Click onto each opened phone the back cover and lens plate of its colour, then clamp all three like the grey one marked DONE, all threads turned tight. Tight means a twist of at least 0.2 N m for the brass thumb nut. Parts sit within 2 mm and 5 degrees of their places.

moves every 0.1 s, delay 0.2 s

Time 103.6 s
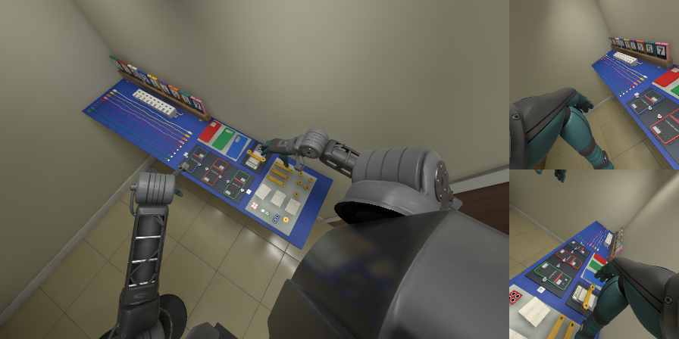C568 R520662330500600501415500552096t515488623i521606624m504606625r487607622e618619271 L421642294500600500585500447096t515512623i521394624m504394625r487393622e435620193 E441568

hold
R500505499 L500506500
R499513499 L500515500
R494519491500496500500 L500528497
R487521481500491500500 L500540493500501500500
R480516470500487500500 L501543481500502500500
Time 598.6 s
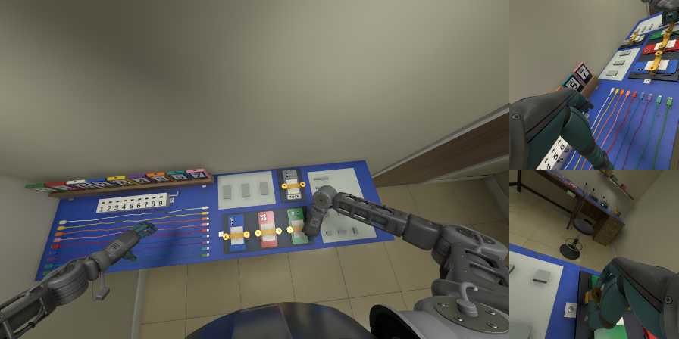C569 R563710259499600500471500404012t517528606i518565607m506544574r490540565e627614240 L394678244500600500456500410096t515512623i521394624m504394625r487393622e365556175 E491569

Rt502523489i504479489m500500497r500500497
R499500498500503500500m500500497r500500497
R499500498500506499500i504479489m500500497r500500497
R500500498500508499500t502520489i503481489m500500497r500501497
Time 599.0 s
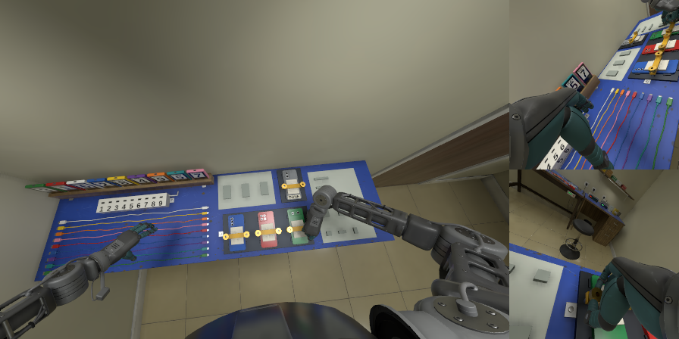C569 R563710259499600500471500404010t517529606i518565607m507544569r490540562e627614240 L394678244501600500456500410096t515512623i521394624m504394625r487393622e365556175 E491569

R500501498500509500500t502519490i502482490m500500497
R499501499500509500500t503518491i502483491m500500497r500501498
R500501499500509500500t503517492i501484492r500501498
R501501498500508499500t502516492i498485492m500501498
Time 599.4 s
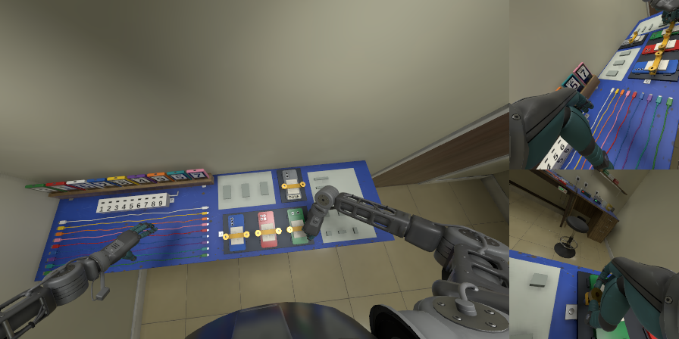C569 R563710259499600499462499408010t516529606i520565607m507544566r490541558e628614239 L394678244501600500456500410096t515512623i521394624m504394625r487393622e365556175 E491569

R498500499501509500500t504516493i501486493r500501499
R497501500501509500500t506515493i503486493
R497501500501509500500i503487493
R497501501501510500500
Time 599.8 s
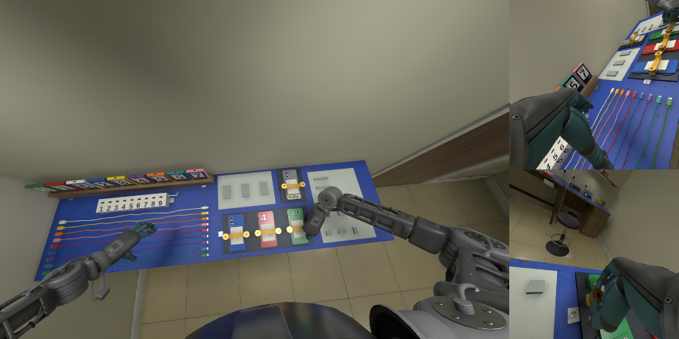C569 R564710259500600499452499413011t513529606i517565607m507545563r490542556e629612238 L394678244501600500456500410096t515512623i521394624m504394625r487393622e365556175 E491569

R498501500500510500500
R498501500500510500500
R497500501501509500500
R497500501
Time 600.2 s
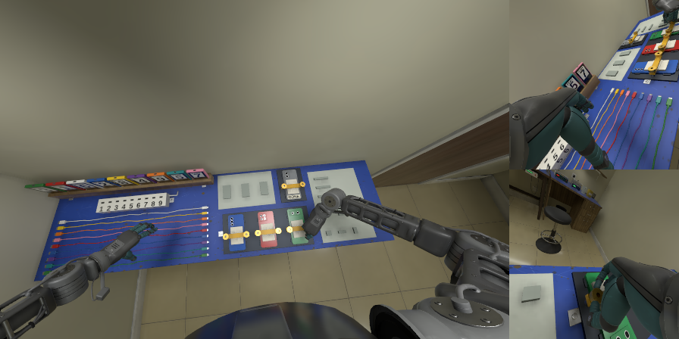C569 R564710259500600499441499419011t515529606i520565607m507545563r490543556e631611236 L394678244501600500456500410096t515512623i521394624m504394625r487393622e365556175 E491569

hold
hold
Rt501508497i500493497
Rt500499500i500499500
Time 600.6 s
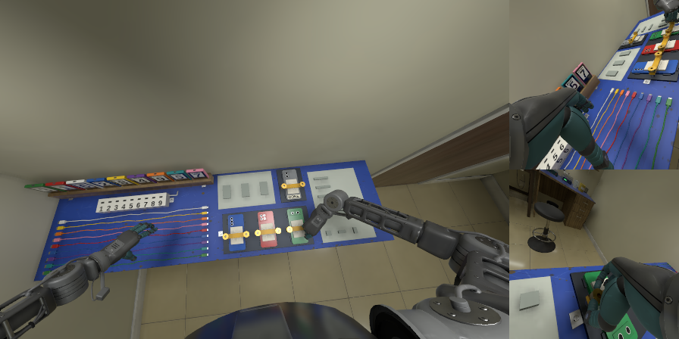C569 R564710259500600499436499423011t518529606i519565607m507545563r490543556e632610235 L394678244501600500456500410096t515512623i521394624m504394625r487393622e365556175 E491569

Rt500498500i500502500
Rt500496500i500504500
R498500500500501500500t499493500i499507500m500499503r500499502
Rt498493500i498506500m500499507r500499505
Rm500498507r500497507
Rt499499500m500499507r500498506
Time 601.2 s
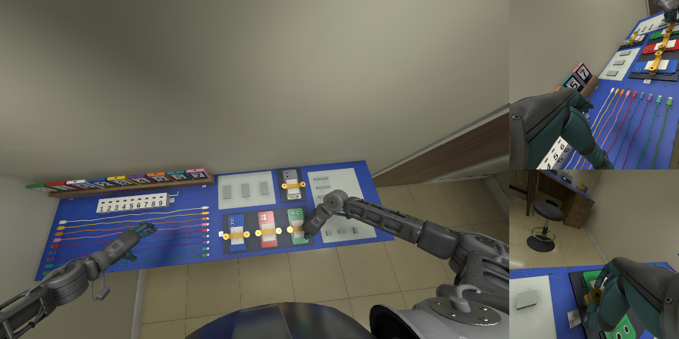C569 R563710259499600500435499424017t518525606i519569607m507545563r490543556e632610235 L394678244500600500456500410096t515512623i521394624m504394625r487393622e365556175 E491569

R500496500t500501500m500500505r500499505
R500489500
R497486500500497500500i499500501
R493490500500493500500m500500501r500500501
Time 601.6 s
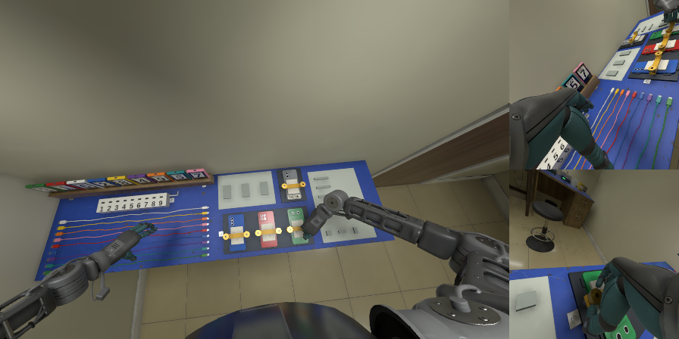C569 R563709259499600500435499424022t516521606i517572607m507543572r490540564e632610235 L394678244500600500456500410096t515512623i521394624m504394625r487393622e365556175 E491569

R486495499500488500500
R482499498500484500500
R479500498500482500500
R479500498500482500500
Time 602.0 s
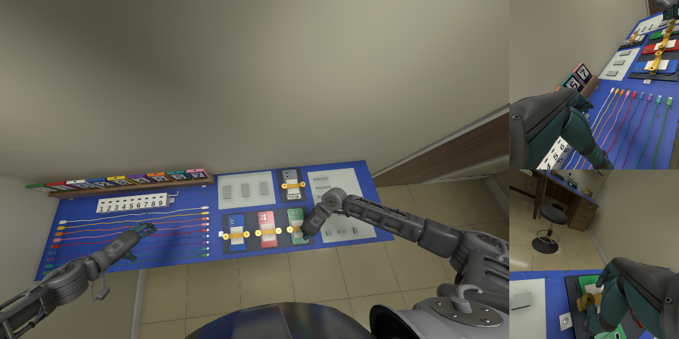C569 R560705259500600500442500418022t516521606i517572608m507543574r490540566e631610237 L394678244500600500456500410096t515512623i521394624m504394625r487393622e365556175 E491569

R479499497500481500500
R479499497500481500500
R478499498500481500500
R478500498500481500500
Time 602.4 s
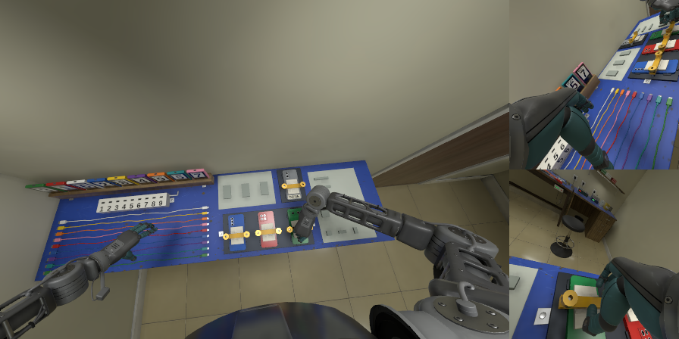C569 R552705258499600500466499406022t516521606i517572608m507543574r490540566e624618241 L394678244500600500456500410096t515512623i521394624m504394625r487393622e365556175 E491569

R479500497500481500500
R479500497500481500500
R479499497500481500500
R478499498500481500500
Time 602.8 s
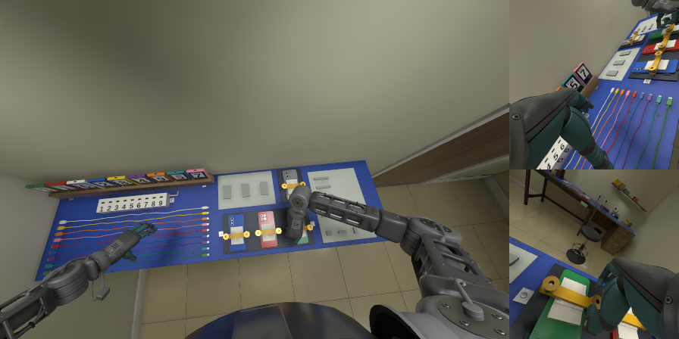C569 R542705257500600500494499400022t516521606i517572608m507543574r490540566e614624247 L394678244500600500456500410096t515512623i521394624m504394625r487393622e365556175 E491569

R479500497500481500500
R480500497500482500500
R483501498500484500500
R486505498500488500500
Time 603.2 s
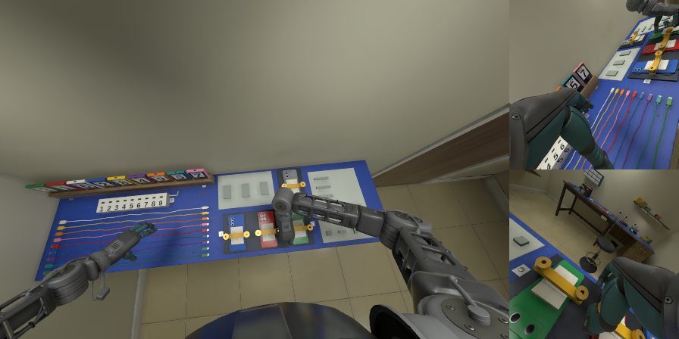C569 R533705256500600499521499402022t516521606i517572608m507543574r490540566e603629253 L394678244500600500456500410096t515512623i521394624m504394625r487393622e365556175 E491569

R491509499501492500500
R496514499
R500513500
hold
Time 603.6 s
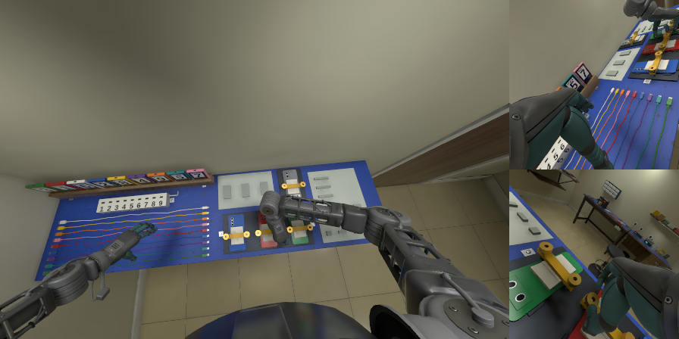C569 R527707255500600500539500408022t516521606i517572608m507543574r490540566e595632256 L394678244500600500456500410096t515512623i521394624m504394625r487393622e365556175 E491569

hold
hold
hold
hold
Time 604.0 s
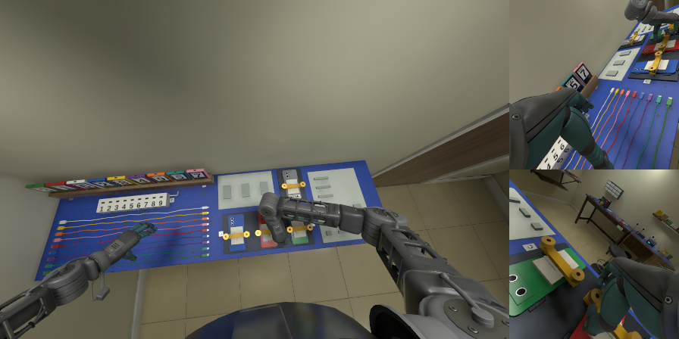C569 R527710255500600500540500408022t516521606i517572608m507543574r490540566e594632255 L394678244500600500456500410096t515512623i521394624m504394625r487393622e365556175 E491569

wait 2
R500500501t500502500i500498499
R499501501t501507499i501493498m500500498r500500498
Rt501510500i501495500m499500500r500500501
Ri500496501m500500501r500500501
Rt499496500i500496501r500500501
Ri500495500
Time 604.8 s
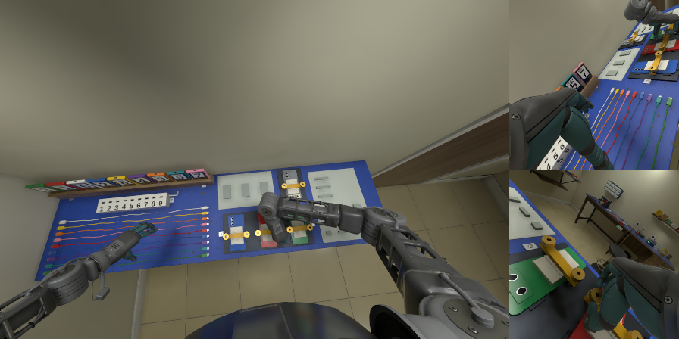C569 R527710255500600500540500408014t517526606i517567607m506543573r490540565e593632255 L394678244500600500456500410096t515512623i521394624m504394625r487393622e365556175 E491569

Rt501505497i502492496m500500498r500500498
Rt502517494i503485491m500500497r500500497
Rt503524490i504481487m500500497r500500497
Rt502521491i504482489m500500497r500500497
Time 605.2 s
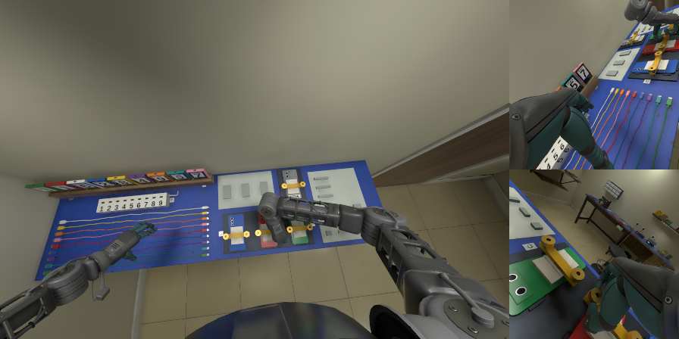C569 R527710255500600500540500408014t516525606i518563607m507543574r490540566e593632255 L394678244500600500456500410096t515512623i521394624m504394625r487393622e365556175 E491569

R500499500499503500500t502521490i504480489m500500497r500500497
R501499500499506500500t502519491i503481490m500500497r500500497
R501500500500508500500t502518492i503483491m500500497r500500497
R501500499500508500500t502515493i502484492m500500497r500501497
